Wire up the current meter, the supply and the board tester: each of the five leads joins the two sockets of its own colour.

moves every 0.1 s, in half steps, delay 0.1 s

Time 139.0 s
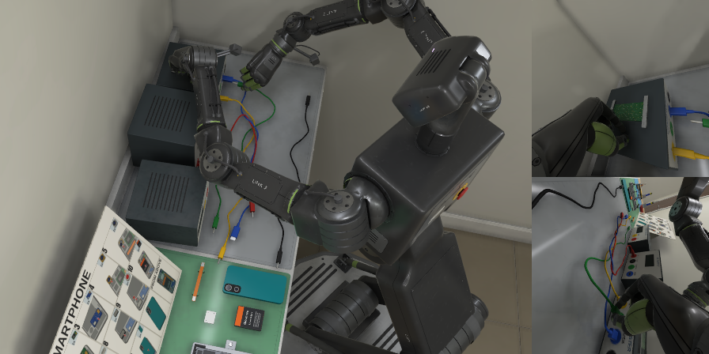C557 R512824535441580512477498403002t515534624i516556626m506545564r490542557l478541552e601746534 L474813532498600506544506411000t515463624i516444625m507456574r490460566l479461560e500774433

R479520505500486500500e467538481
R486510505500494500500e480522489
Re493508497
hold
hold
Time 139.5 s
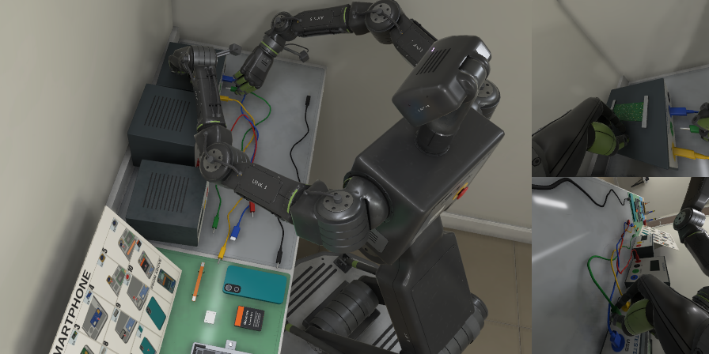C557 R509827535440580507486498401002t515534624i516556626m506545564r490542557l478541552e597752531 L474813532498600506544506411000t515463625i516444625m507456574r490460566l479461560e500774433

R498502501
R496502501
R491500501 Lt504497500
R488502501
R488502501
R487502502 Lt504497499
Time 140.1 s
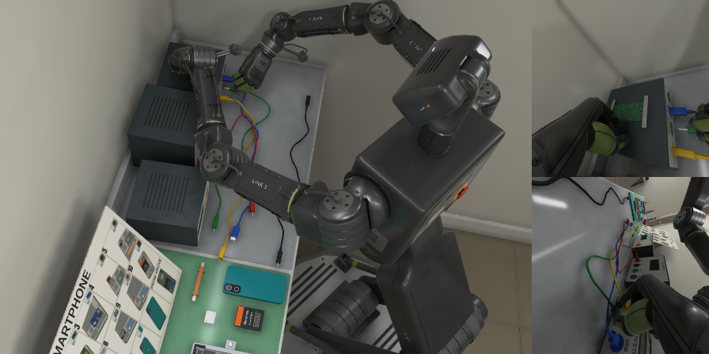C557 R507827535440580507486498401002t515534624i516556626m506545564r490542557l478541552e595753530 L474813532498600506544506411000t515463625i516444625m507456574r490460566l479461560e500774433

R488502504
R488502504
R486500505500498500500
hold
R495502503
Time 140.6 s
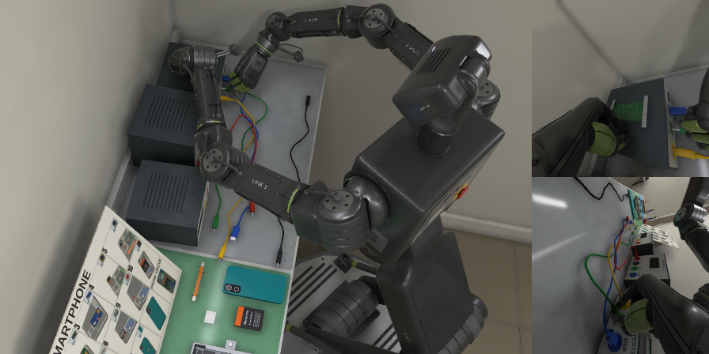C557 R504827535440580506486498401002t515534624i516556626m506545564r490542557l478541552e592754528 L474813532498600506544506411000t515463624i516444625m507456574r490460566l479461560e500774433

R497502502
hold
hold
Lt504497500
hold
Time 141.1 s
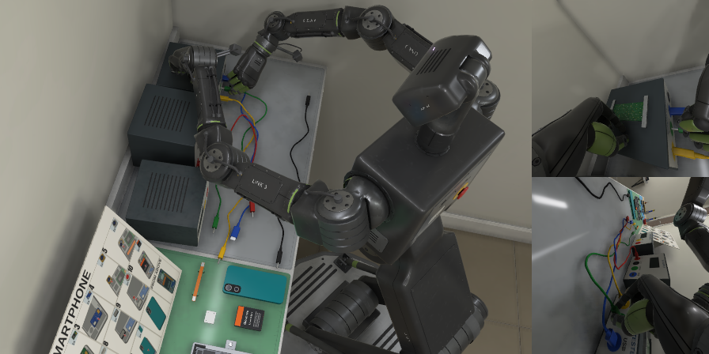C557 R504827535440580506486498401002t515534624i516556626m506545564r490542557l478541552e592754528 L474813532498600506544506411000t515463624i516444625m507456574r490460566l479461560e500774433

hold
R495502503
R491502504
R487502502t501509497m500500499r500501500
R487500502t501511497i502490497r500501499l500500499
Rt500513496i502488496
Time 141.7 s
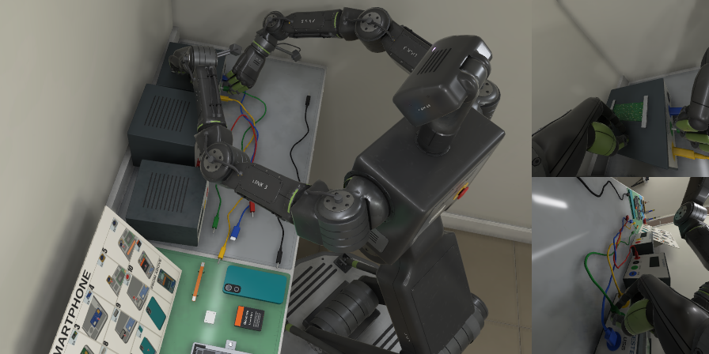C557 R503827535440580506486498401001t516534624i516556626m506545564r490543557l478541552e590756526 L475813532498600506544506411000t515463624i516444625m507456574r490460566l479461560e500774433

Rt500514495i502486495
R495502503t500516495i502485494
Rt500517494i503483493
Rt501517494
Rt501516495i503484494m500501499
R497502502t500514496i502487495
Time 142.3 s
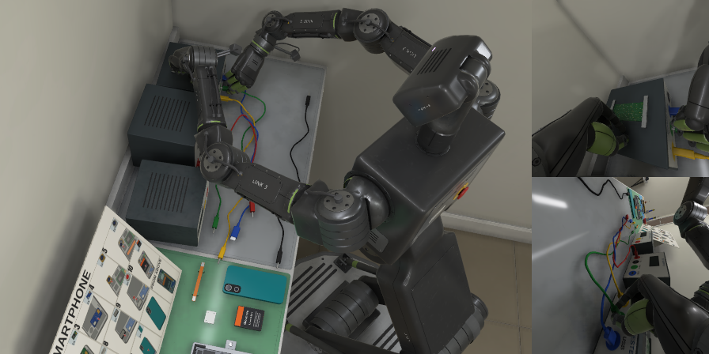C557 R502827535440580506486498401001t516534624i516555626m506545563r490543556l478541551e590756526 L475813532498600506544506411000t515463624i516444625m507456574r490460566l479461560e500774433

R499502503t500510497i502490497
Rt500503499i500497499m500499500
Rt500499500i500501500m500499501
Rt500497500i499503500 Lt505496500
Rt500496500i499504500
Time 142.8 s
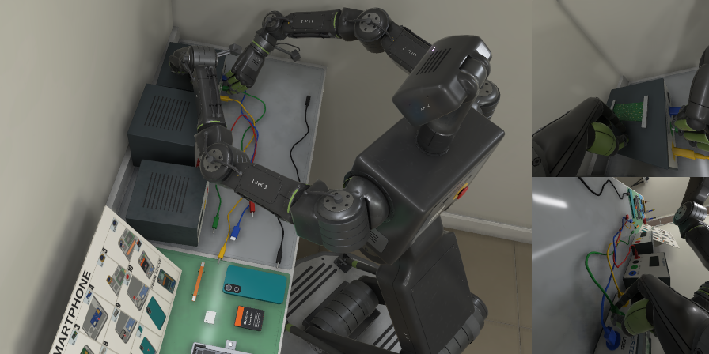C557 R503827536440580506486498401003t515533624i516557626m506545563r490543556l478541551e590756526 L474813532498600506544506411000t515463624i516444625m507456574r490460566l479461560e500774433

hold
Rt500499500i499504500m500500501r500499501l500499501 Lt504496500
Rt500501500m500498504r500500503l501498503
Rm500498505r500499504l501498505 Lt504497499
Rm500498505r500500505l500500504 Lt504497499
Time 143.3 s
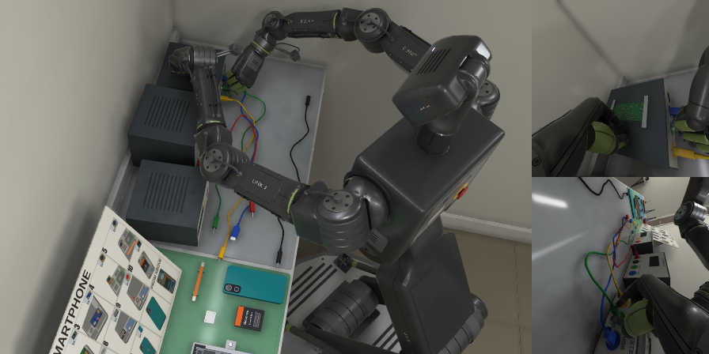C557 R503827535440580506486498401007t515530624i515562626m507544566r490542558l478540553e590756526 L474813532498600506544506411000t515463625i516444625m507456574r490460566l479461560e500774433

R499502503m500500506r500498505l500500503
R507500503r500500503
R514500503m500501504r500500502l501500502
R517504503r500500502
R517506503r500499503l501500502
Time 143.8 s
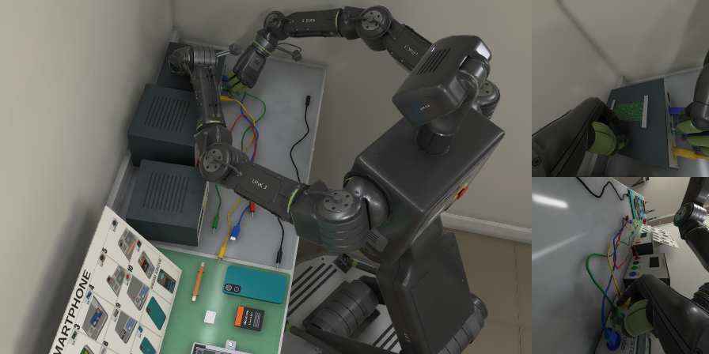C557 R505827535440579507486498401007t515531624i515563626m507543573r490541563l478540557e593754528 L474813532498600506544506411000t515463625i516444625m507456574r490460566l479461560e500774433

R511504502
Lt504497500
Rl500500501
R497502502t500505500i501493499
hold
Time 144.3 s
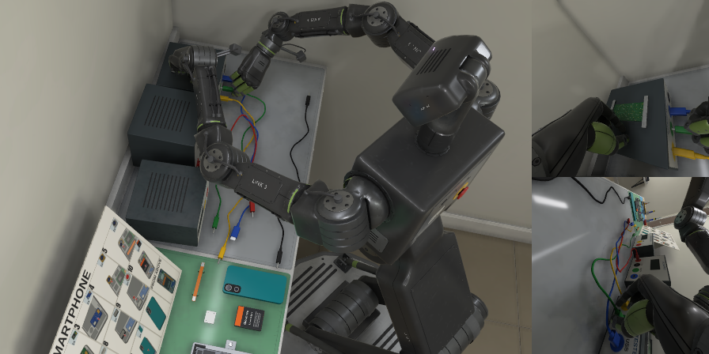C557 R507827535440579507486498401006t515531624i515562626m507543574r490540566l479539559e594753530 L474813532498600506544506411000t515463625i516444625m507456574r490460566l479461560e500774433

Ri501493500 Lt504498499
Rt500504500i501495500
Rt500504500i501495500
Rt500502500i500499500
Rt500504498i501495498r500500499
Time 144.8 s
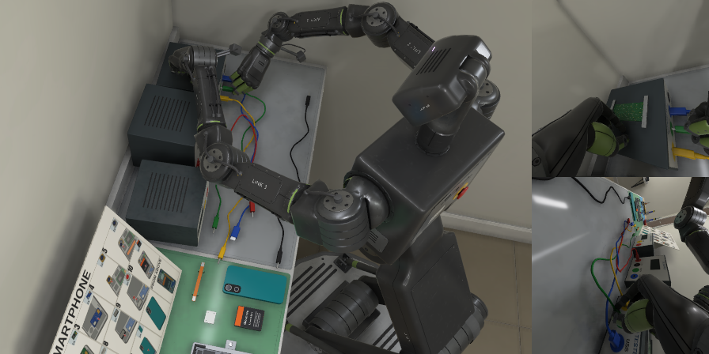C557 R507827535440580506486498401000t515536625i516555626m507543574r490540566l478539560e594753529 L474813532498600506544506411000t515463624i516444625m507456574r490460566l479461560e500774433

Rt500508497i501491496m500500497r500500497l500500498
Ri501490496l501500497
Ri501491497m500500497r500500497
Rm500500497r500500497l501501497
Rt500505498i501494498m500500497 Lt504497500
Rt500504499i501496499m500500497r500500497l500500498
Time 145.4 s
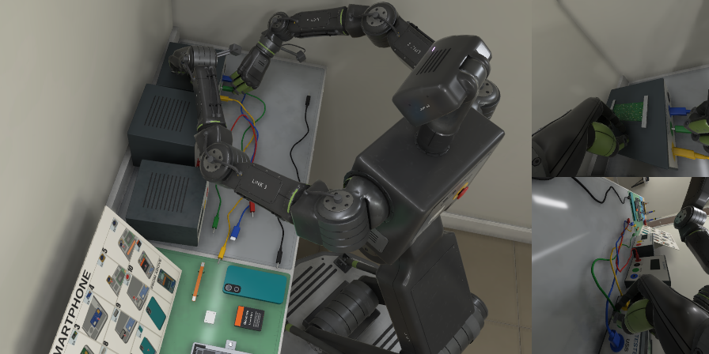C557 R507827535440580506486498401000t515536624i516553625m507543569r490540561l479540555e594753529 L474813532498600506544506411000t515463624i516444625m507456574r490460566l479461560e500774433

Rr500501498l500500498
Rm500501499l500500499
Rr500501500
R495502503 Lt504497500
R491502504 Lt504496500
R485500503
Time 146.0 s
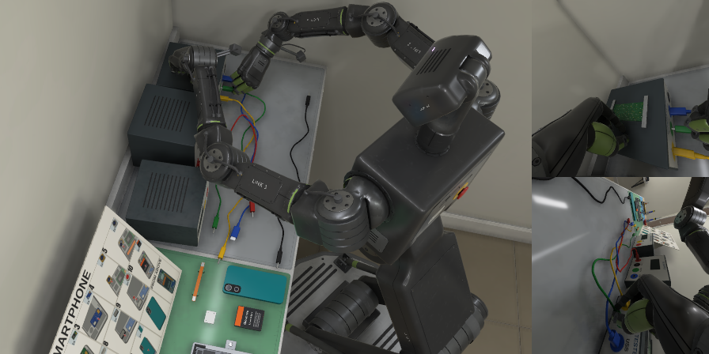C557 R506827535440580506486498401000t516536624i517554626m507544567r490541560l479540554e594754529 L474813532498600506544506411000t515463624i516444625m507456574r490460566l479461560e500774433

R481498504
R475498505t498505498i500494498
R470498506t498506498i501493498r500500499e480520482
R467496506t498507498i501492497m500500499r500501498l500500499e477522482
R469496507m500500498l500501499e475520481 Lt506497500
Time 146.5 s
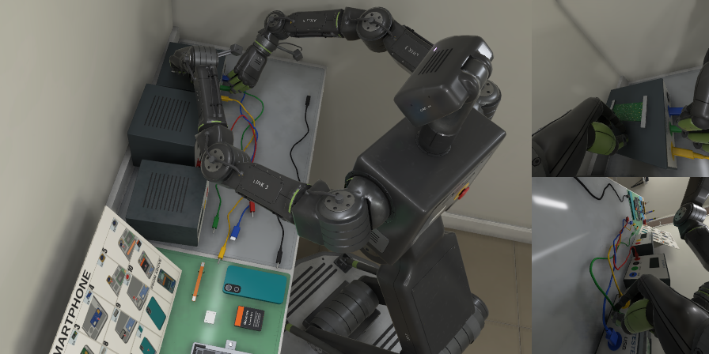C557 R504827536441580506487497401000t518536624i517553626m507544567r490541560l479540554e591757526 L475813532497600506544506411000t514462624i516444625m507456574r490460566l479461560e500774433

R469498507 Lt506498500
Rt497507498 Lt507499500
R471500508 L497542502
Rt496509497i501489496m500500499l500500499 Lt508500500
Rt492508498r499501498 L497544500
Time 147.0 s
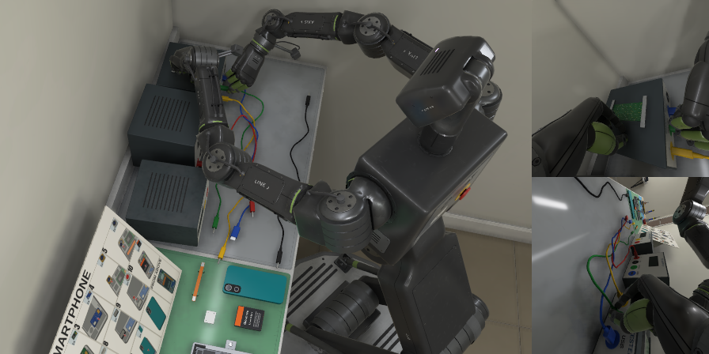C557 R503826536441580506487498401000t524537624i517557626m507544565r490542558l478541553e589758525 L475813532497600506544506411000t514462624i516444625m507456574r490460566l479461560e500774433

hold
R484502501m500501498l500500499
R488504501
R491504501
R494502502
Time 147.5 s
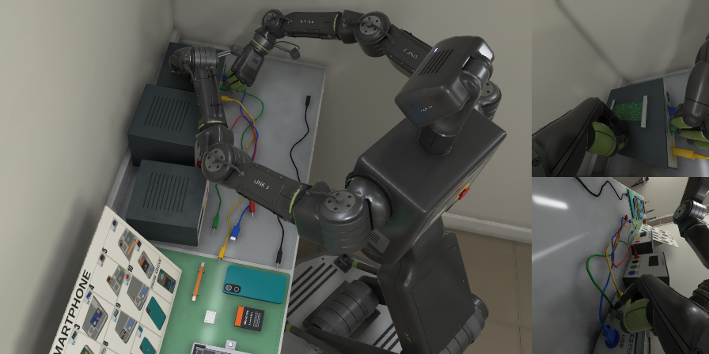C557 R503826536440580506486498401000t524537624i517557626m507545563r489543556l478541551e590757526 L475813532497600506544506411000t515463624i516444625m507456574r490460566l479461560e500774433

R497502502
R501504502
R503504501t494508497l501501499 L502542499
R504502502t496508497 L502542499
Rt498507498i501490497 Lt505497500
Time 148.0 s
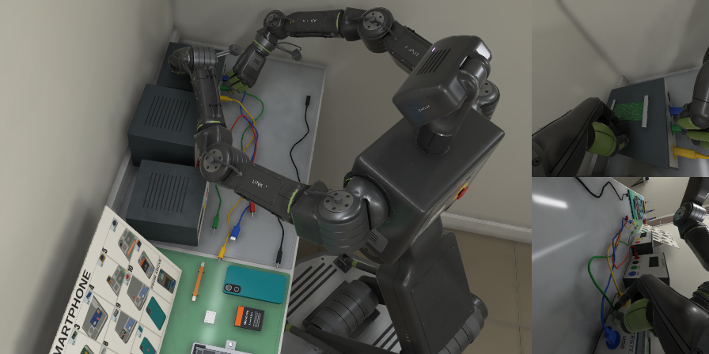C557 R504827536440580507486498401000t520536624i517556626m507545563r489543556l478542551e593756528 L474813532498600506544506411000t516463624i516444625m507456574r490460566l479461560e500774433

Rt498505499i500494498m500499501r500500501l500499501
Rm500499503r500499502l501499502
Rm500499504r500499503l501499503
Rt499506498i501493498l501499502 Lt505497500
R502502503t500507498i501492498m500500501r500500501
Rt500508497m500500499r500500499
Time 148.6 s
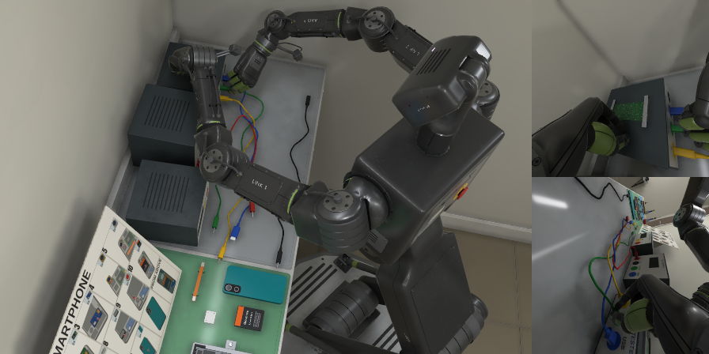C557 R504827536440580506486498401000t519536624i516556626m507544567r490542559l479541554e593756528 L474813532498600506544506411000t516463624i516444625m507456574r490460566l479461560e500774433

R502502503t500505498i501494498
Rt498504499i501494498m500500501r500499500 Lt505497500
R499502503l500500501 Lt504497500
Rr500500501
Rr500500501 L502542499
Rt499501499i500499499m500500502r500500502l501500502
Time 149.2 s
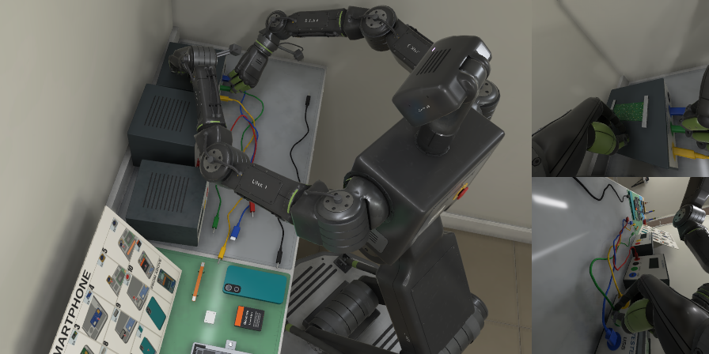C557 R505826536440580506486498401000t516537624i516554626m507544567r490541560l478540554e594756529 L474813532498600506544506411000t515463625i516444625m507456574r490460566l479461560e500774433

Rt499496500i500505500m500499505r500498503l501499503
Rt499492500i499510500m499500506r500498504l501499503 L502542499
Ri499510500m500500502l501499503
Rm500500502r500500502l500500502
Rm500500502r500500502l500500502 Lt504498499
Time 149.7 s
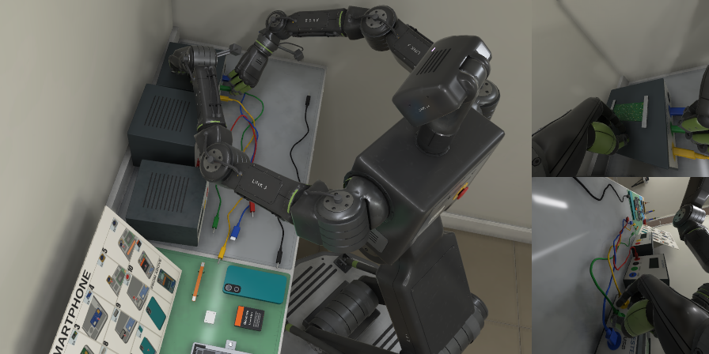C557 R505826536440580507486498401009t515530624i515564625m507544572r490539564l479539558e594756529 L474813532498600506544506411000t515463625i516444625m507456574r490460566l479461560e500774433

Rm500500502
R499500503499502498500t500497500i500503500r500501501
R511486502499508498500r500501501 L502540499
R524472500500514500500
R538462498500522500500
R545460495500532500500 Lt503497500
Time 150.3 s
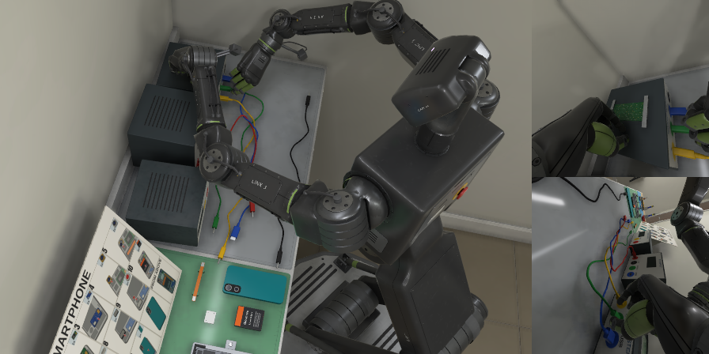C557 R509822536441580511479498402013t515527624i515567625m507544574r490540566l479539560e603747535 L474813532498600506544506411000t515463624i516444625m507456574r490460566l479461560e500774433

R545468495498536501500
R541480496498536501500
R537486497499538498500
R535486498499538498500
R535490498500538500500
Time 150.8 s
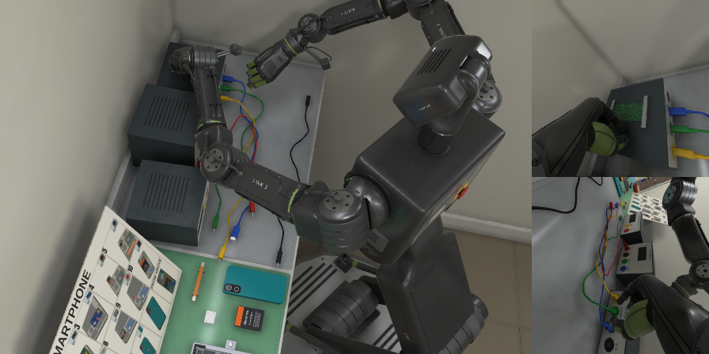C557 R521815535448580531447498416014t515527624i515567625m507544574r490540566l479539560e619734539 L475813532498600506544506411000t514463624i516444625m507456574r490460566l479461560e500774433

R536496499500538500500
R536502499500538500500
R537506501500538500500 Lt505497500
R534510500499538498500
R534510500499538498500e517504503
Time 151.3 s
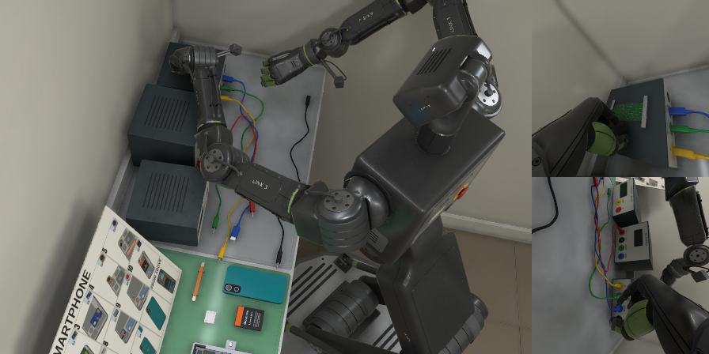C557 R532814534462580547420497440014t515527624i515567625m507544574r490540566l479539560e624726538 L475813532498600506544506411000t514463624i516444625m507456574r490460566l479461560e500774433

R534512500500536500500e525522507
R537514501500536500500e528532509
R534512500500538500500e523540508
R534510500500538500500e525550507
R534512500500538500500e525554507
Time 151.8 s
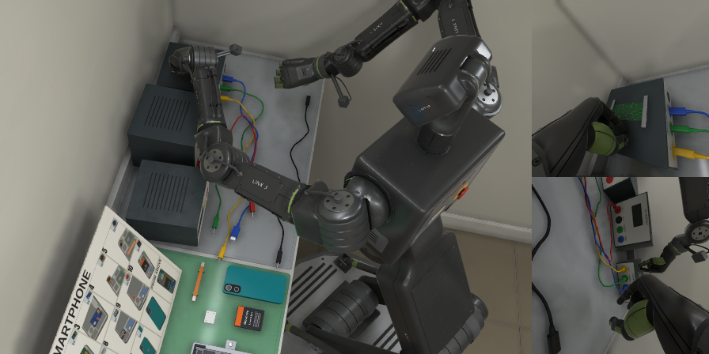C557 R543817534480580557404497472014t515527624i515567625m507544574r490540566l479539560e631735540 L475813532498600506544506411000t515463624i516444625m507456574r490460566l479461560e500774433

R536512502500538500500e519558504
R534514503502536499500e512552504
R536522502501534497500e503542501 Lt505498500
R531530503500530500500e494534499
R527540501500526500500
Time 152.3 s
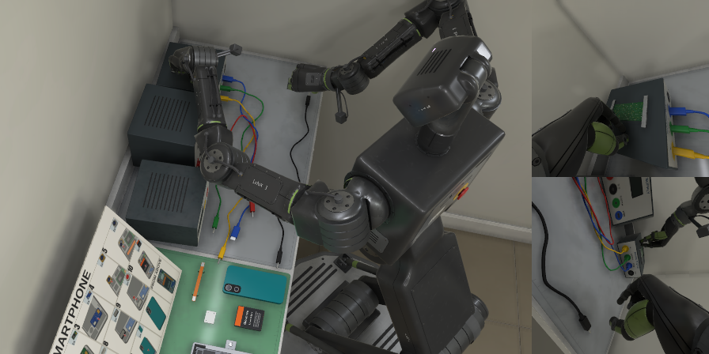C557 R554821534501580560400497505014t515527624i515567625m507544574r490540566l479539560e634748541 L475813532498600506544506411000t515462624i516444625m507456574r490460566l479461560e500774433

R521536502500520500500
R516530501499512498500
R507516503
R501506504500502500500 Lt504499500
R498502504
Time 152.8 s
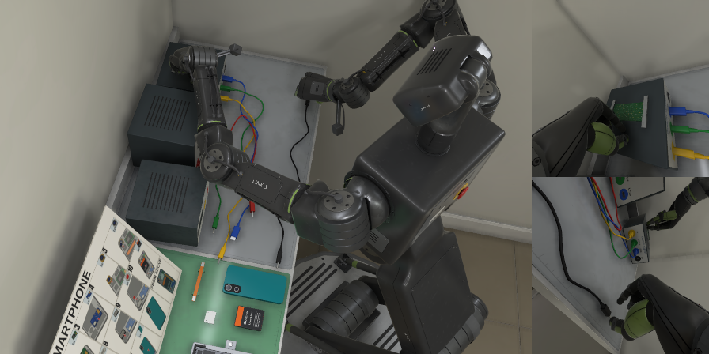C557 R560828534508580560402497518014t515527624i515567625m507544574r490540566l479539560e633752541 L475813532498600506544506411000t515463625i516444625m507456574r490460566l479461560e500774433

R497502502
hold
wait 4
R496504501
R496508501
R496512501
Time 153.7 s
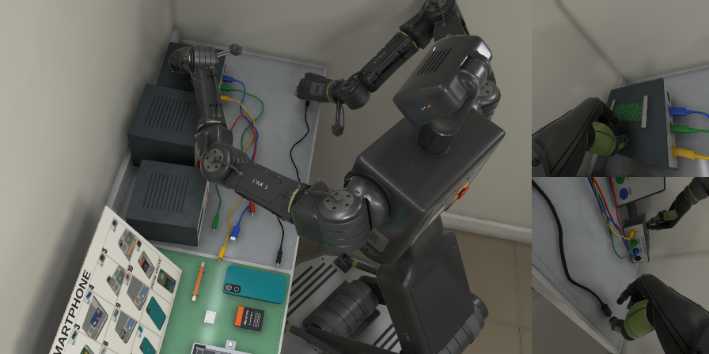C557 R560829533508580560402497518014t515527624i515567625m507544574r490540566l479539560e633753541 L475813532498600506544506411000t515463624i516444625m507456574r490460566l479461560e500774433

R498514501
R498514501
R497514502
R497512502
R497512502
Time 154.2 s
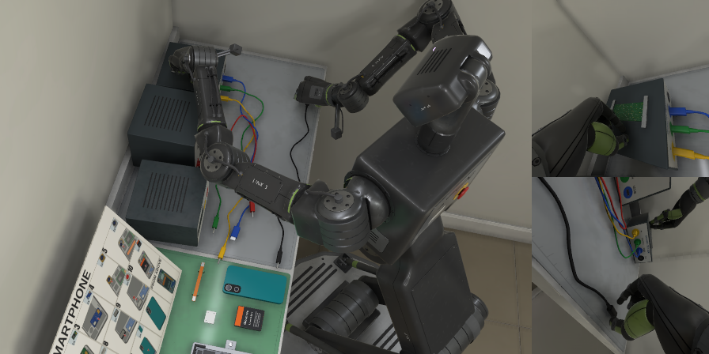C557 R560832533509580560402497518014t515527624i515567625m507544574r490540566l479539560e632755540 L475813532498600506544506411000t515463624i516444625m507456574r490460566l479461560e500774433

R497512502
R497512502
R498512504
R498514504
R498500504
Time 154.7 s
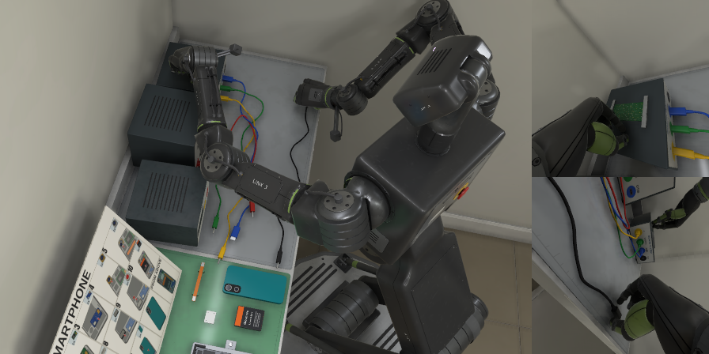C557 R559835533508580560402497518014t513526624i515567625m507544574r490540566l479539560e631757540 L475813532498600506544506411000t515462624i516444625m507456574r490460566l479461560e500774433

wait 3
Lt505499500
hold
R498502501
R500502500499500498500
R500502500t500505500i500495500
hold
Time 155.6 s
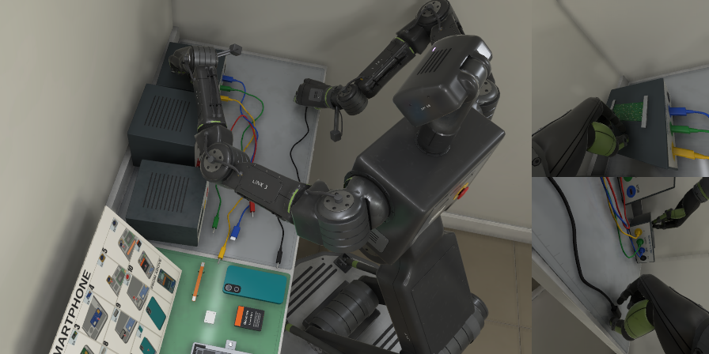C557 R560834533509580560402497518013t515527624i515567625m507544574r490540566l479539560e632757540 L475813532498600506544506411000t515463624i516444625m507456574r490460566l479461560e500774433

Ri500495500
Rt500504500i500495500
Rt500504500i500495500 Lt505498501
Ri500495500
Rt501504500i501494500 Lt505498500
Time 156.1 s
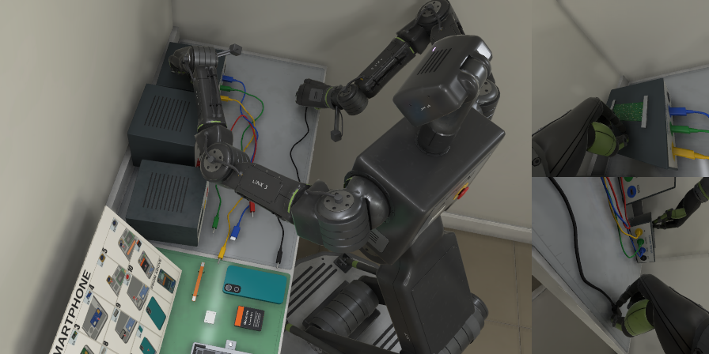C557 R560834533509580559402497518003t515533624i516559626m507544574r490540566l479539560e632757540 L475813532498600506544506411000t515463624i516444625m507456574r490460566l479461560e500774433

Rt500501500i500497499
Rt501508498i502491497m500500498r500500498l500500499
Rt502514495i503486494m500500497r500500497l501500497
Rt502517493i503484493e507506500
Rt502518494i503483494m500500497r500500497e524528496
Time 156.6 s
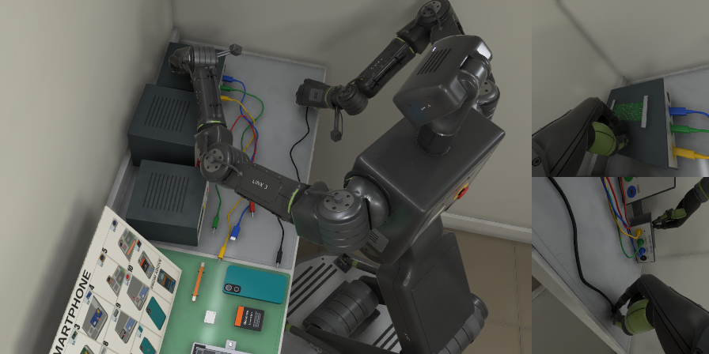C557 R560834533509580560402497518000t515535624i517557625m507544572r490540564l479539558e632757540 L475813532498600506544506411000t515463624i516444625m507456574r490460566l479461560e500774433

R498502501t502517494m500500497r500500497l501500497e536550489
Ri502483494m500500497e537552487
Ri501483493m500500497r500500497e536550485
Rm500500497r500501497l500500498e533550482
R497502502e530550479
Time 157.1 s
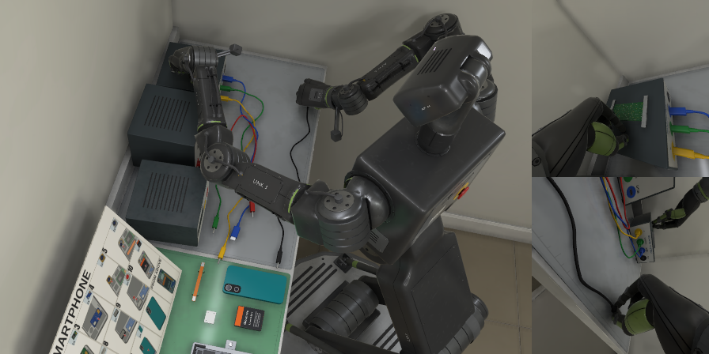C557 R560834533509580560402497518000t514536624i517557626m507544568r490540560l479539555e642770536 L475813532498600506544506411000t515463624i516444625m507456574r490460566l479461560e500774433

Rt504516495m500500497r500501497l500501498e528550478
Re526550475
Re525548473
Rm500501498r499501499l500501499e521546471 Lt505498500
Re520546469
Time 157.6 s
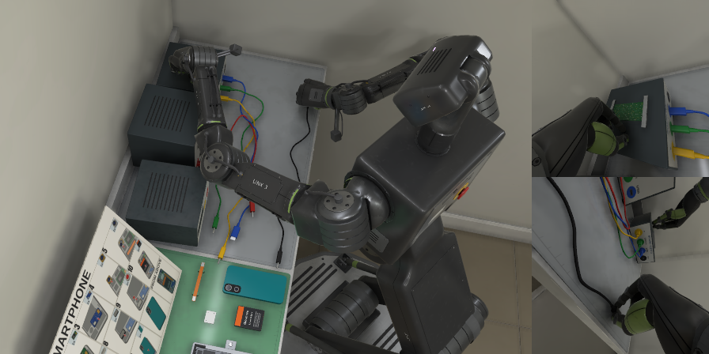C557 R560834533509580560402498518000t515535624i517556626m507544564r490541557l479540552e648783529 L475813532498600506544506411000t515463624i516444625m507456574r490460566l479461560e500774433

Re518548466
Rt504517494r500501499l500501499e515548463 Lt505497500
Re513548459
R495502503e512550455
Re509550450
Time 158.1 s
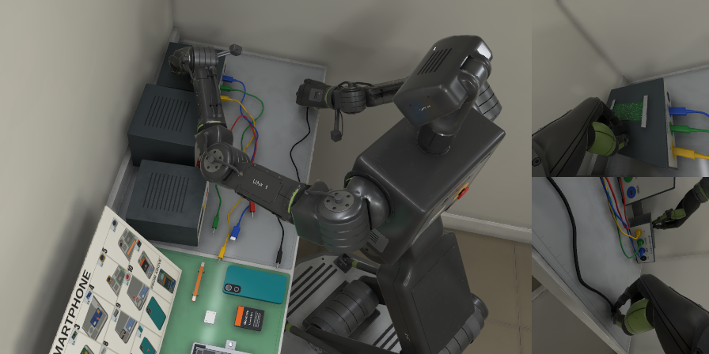C557 R560834533509580560402498518000t515535624i517556626m507545563r490542556l478542551e652796519 L475813532498600506544506411000t515462624i516444625m507456574r490460566l479461560e500774433

Re506548449
R495490503500494500500e505526472
R492474506501486497500 Lt505498500
R485460510502478496500
R478454513504470495500
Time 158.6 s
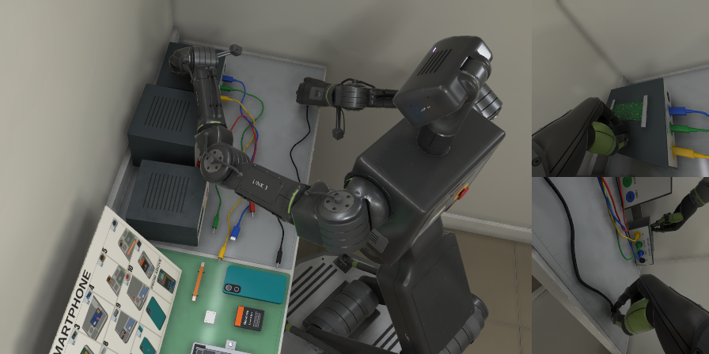C557 R559830533506579561401499511001t515535624i518556626m507545563r490542556l478542551e653800515 L475813532498600506544506411000t515462624i516444625m507456574r490460566l479461560e500774433

R471458515504466495500
R469468514503464493500 Lt505499500
R468474517503464493500
R467474518504464495500
R467474518504464495500
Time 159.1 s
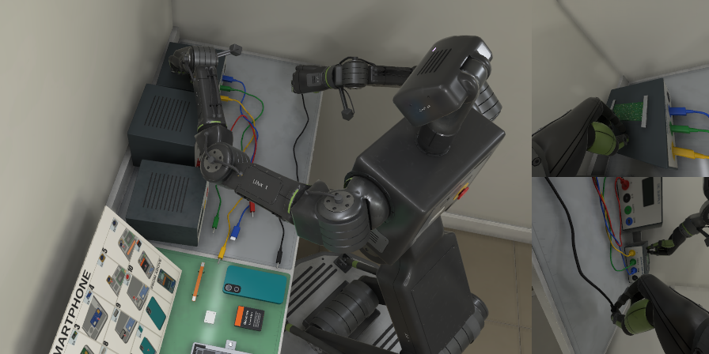C557 R551820537490577563402504479001t516535624i518556626m507545563r490542556l478542551e652790524 L475813532498600506544506411000t515462624i516444625m507456574r490460566l479461560e500774433

R467478518503464493500
R465484520503464493500
R463490521504464495500
R460496520504466495500
R459500521504466495500t504517494r500501500
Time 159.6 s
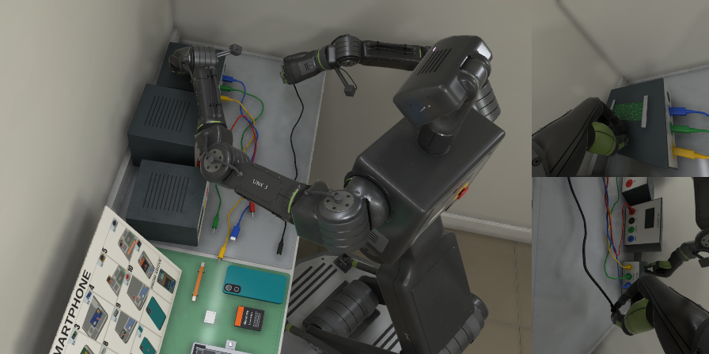C557 R542815541473576560415511448001t516535624i518556626m507545563r490542556l478542551e646782531 L475813532498600506544506411000t515463624i516444625m507456574r490460566l479461560e500774433

R457502522504464492500
R457502522504464492500
R459502521504464495500
R459504521504464495500
R459508521504464495500
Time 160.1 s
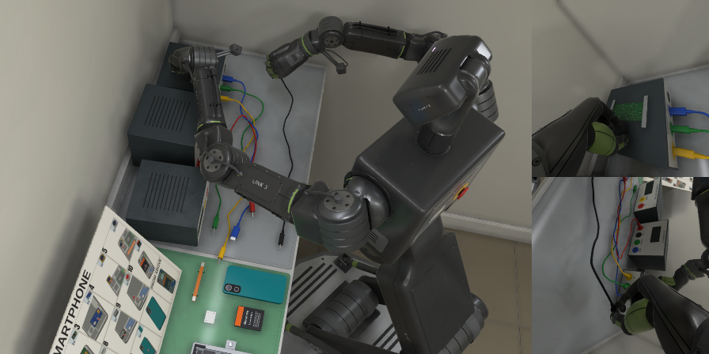C557 R530815546459575551437518424001t517535624i518556626m507545563r490543556l478542551e634778534 L475813532498600506544506411000t515463624i516444625m507456574r490460566l479461560e500774433

R460514520505464494500
R463520521505464494500
R463524521504464495500
R465526520504466495500
R464526518505468494500
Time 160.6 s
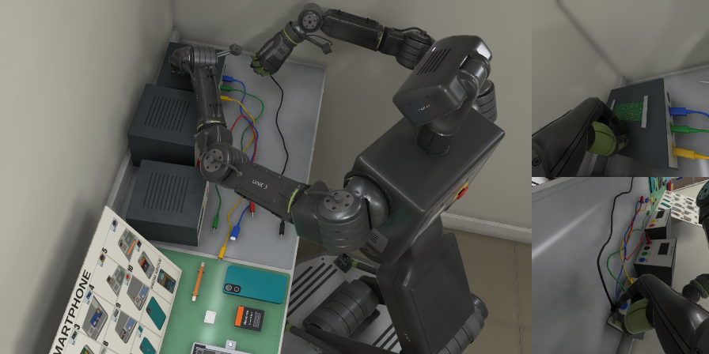C557 R520820551448576538467523409001t517535624i518556626m507545563r490543556l478542551e618777532 L475813532498600506544506411000t515463624i516444625m507456574r490460566l479461560e500774433

R463528516504474495500
R463528513502480496500 Lt505498500
R468524510502488496500
R476518507502494499500
R487510506
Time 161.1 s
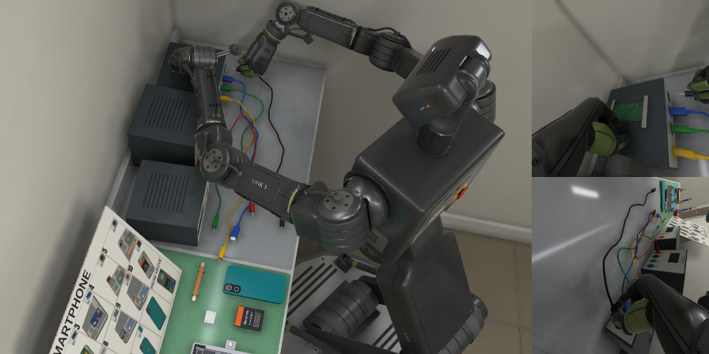C557 R511826553444577530486526405001t517535624i517556626m507545563r490543556l478542551e601774527 L474813532498600506544506411000t515463624i516444625m507456574r490460566l479461560e500774433

hold
R499502503 Lt504497500
hold
hold
hold
